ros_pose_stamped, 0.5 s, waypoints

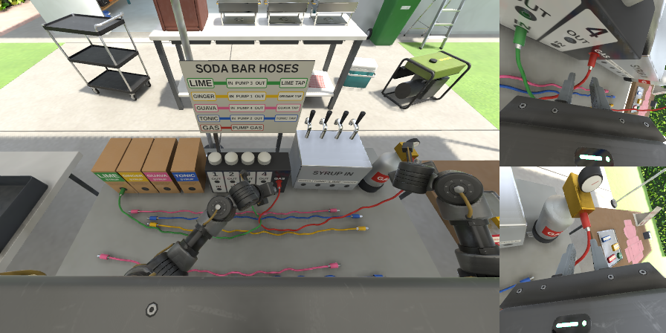R 483 -567 291, 48 -66 -58, -9 -70 71, 28. L 479 -80 151, 47 -49 -74, 5 -82 57, 28. Base. Head 0 54. Camera 122 1 823, 58 0 -81, 0 -100 0
right_pose: {position: {x: 0.4831, y: -0.5670, z: 0.2913}, orientation: {x: 0.888, y: 0.053, z: 0.246, w: 0.386}}
right_gripper: {position: 0.0283}
left_pose: {position: {x: 0.4794, y: -0.0801, z: 0.1515}, orientation: {x: 0.927, y: 0.097, z: 0.223, w: 0.286}}
left_gripper: {position: 0.0285}
base: {forward: 0.0000, left: 0.0000, turn_left: 0.000}
head: {pan: 0.003, tilt: 0.948}

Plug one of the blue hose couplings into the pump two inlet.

right_pose: {position: {x: 0.4663, y: -0.5438, z: 0.2424}, orientation: {x: 0.900, y: -0.108, z: 0.290, w: 0.307}}
left_pose: {position: {x: 0.4590, y: 0.0477, z: 0.1394}, orientation: {x: 0.914, y: 0.239, z: 0.229, w: 0.234}}
base: {forward: -0.0001, left: 0.0000, turn_left: 0.000}
